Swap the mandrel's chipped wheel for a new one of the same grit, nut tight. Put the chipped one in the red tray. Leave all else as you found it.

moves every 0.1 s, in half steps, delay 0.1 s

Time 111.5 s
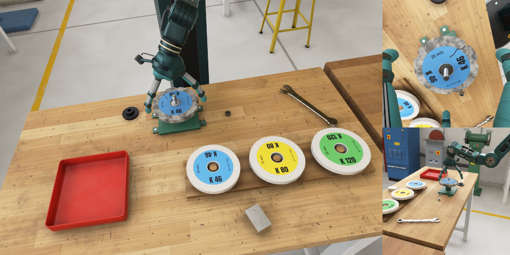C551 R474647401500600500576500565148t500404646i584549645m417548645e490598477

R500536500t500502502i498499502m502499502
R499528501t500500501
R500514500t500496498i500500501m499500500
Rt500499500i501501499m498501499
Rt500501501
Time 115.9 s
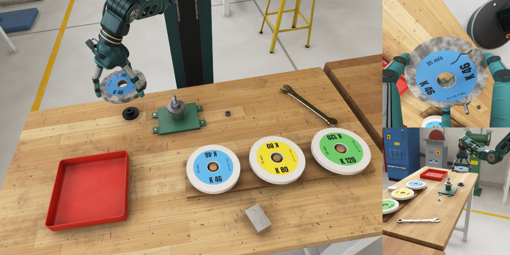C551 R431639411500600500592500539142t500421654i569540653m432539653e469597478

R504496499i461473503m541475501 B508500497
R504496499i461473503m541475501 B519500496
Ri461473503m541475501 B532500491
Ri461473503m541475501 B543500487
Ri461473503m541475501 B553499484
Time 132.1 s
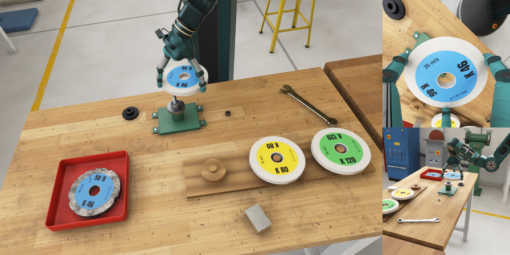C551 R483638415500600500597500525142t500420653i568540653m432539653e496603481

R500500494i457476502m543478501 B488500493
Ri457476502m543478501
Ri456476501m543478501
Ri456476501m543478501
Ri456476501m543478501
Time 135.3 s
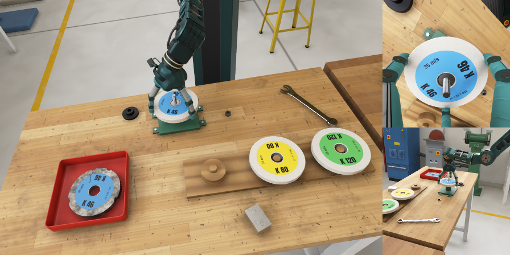C551 R474655401500600500597500523142t500420653i569540653m432539653e493594471

Rt500499500i501500500m499500500
Rt500499500i501501500m499501500
Rt500499501i501501501m499501501
Rt500499501i501501501m499501501
R499500501t500495499i504502499m496503499
Rt500495497
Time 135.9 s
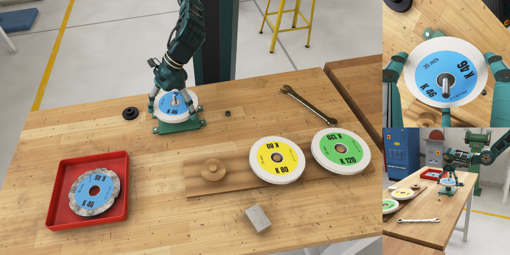C551 R474655401500600500597500523148t500416653i572542653m429541653e493595471

Rm497502498
Rt500500499
hold
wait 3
R500496500
R500482500
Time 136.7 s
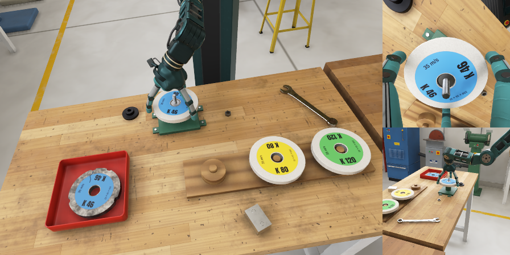C551 R474656401500600500597500523148t500412651i575543651m425543651e493595471

R500466500t500503502i498499501m502499502
R500446500t500507503i495497502m503498501
R500436500t500502501i499500500m501500500
R500444500i500500501m501500500
R500462500i501501500
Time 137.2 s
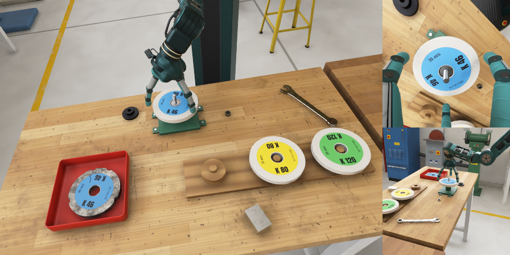C551 R474645401500600500597500523148t500417653i572542653m427542652e493594471

R500482500m500500501
hold
hold
hold
hold
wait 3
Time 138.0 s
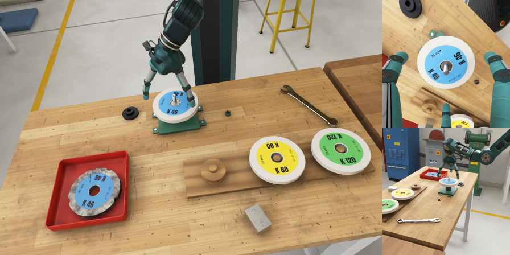C551 R474640401500600500597500523148t500415652i573542653m427542653e493594470

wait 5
R486500502t500505500i497498500m504498500
R466500507t500510500i492495500m509495500
R434500515500498500500t500512500i490494500m510494500
R410500521t500510500i491495499m509495499
R393500523500498500500t500507500i491495499m509495499
R386500525500498500500t500505500i490494500m510494500
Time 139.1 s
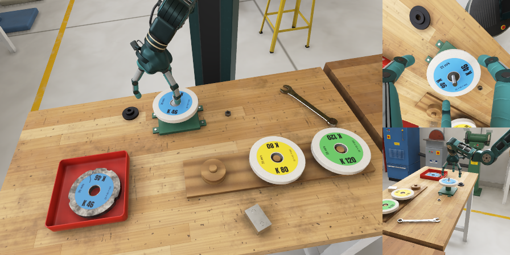C551 R459641404500600500597500524124t500430652i561535653m439535653e485595473

R385502526t500505500i489494500m511494500
R390510526500498500500t500506500i489494500m511494500
R409538520500496500500t500507500i490494500m510494500
R436572513t500508500i489494500m511494500
R466596507499498501500t500509500i489494496m511494496
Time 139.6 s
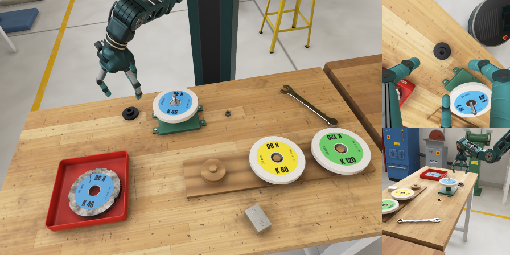C551 R433646410501600501596499527093t500440653i545526652m455526652e474595475

R489598502499498501500t500509500i490494492m510494492
R503578500t500509500i490494487m510494487
R504550499t500510498i490494488m510494488
R503526500t500512492i496498493m504498493
R500508500t500512489i497498497m503498497
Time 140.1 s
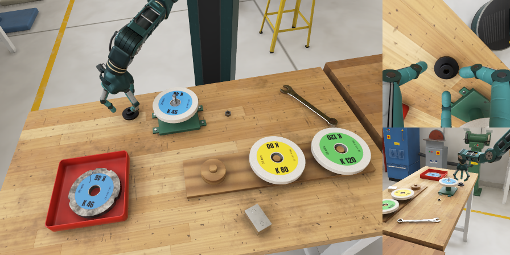C551 R430665411500600500596499528056t500455651i528516638m473516638e473594475

Rt500512487i497499499m502499499
Rt500510494i497498499m503498499
Rt500506501i490494495m510494495
Rt500497501i499500500m501500500
Rt500499497
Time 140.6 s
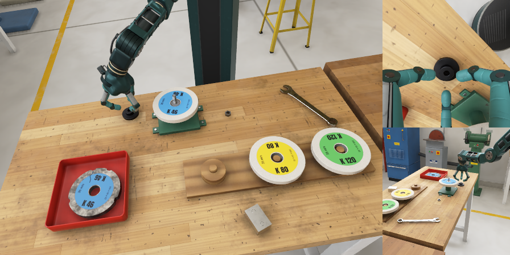C551 R430665411500600500596500528035t500471641i521512634m479512634e473594475

R500502500t500501496
R500512500
R501524501t500503498i493496496m507496496
R501532501t500501500i501500500m499500500
R500534500m498501501
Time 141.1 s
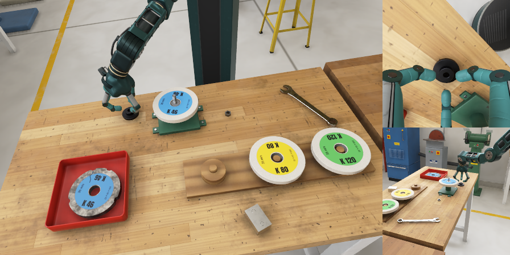C551 R430669411500600500596500528035t500472636i521512635m479512635e472593474

R499528499
R500518500
R499508501
R500502500
hold
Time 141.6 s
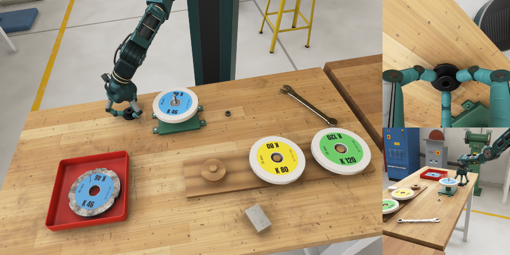C551 R430674411500600500596500528040t500472637i524514636m476514636e472592472

hold
Rt500504500i497498500m503498500
Rt500506500i496498500m504498500
Ri496498500m504497500
Rt500503500i496498500m504497500
Rt500498500i496498500m504498500
